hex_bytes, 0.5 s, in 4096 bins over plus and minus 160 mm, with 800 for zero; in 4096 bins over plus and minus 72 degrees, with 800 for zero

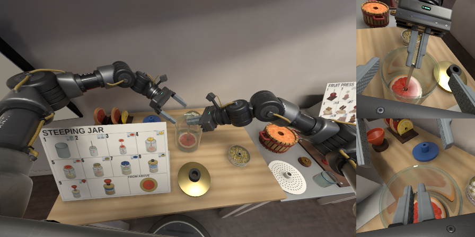R 54 410 389, -76 56 34, 41 0 91, 8. L 5 371 409, 80 48 -36, -41 0 -91, 110. Base. Head 5 45. Camera 577, 0 71 70, 100 0 0

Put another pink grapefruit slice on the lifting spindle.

7FC8028077FE8037FCC8566686663E86E6D87C0000800800800800800
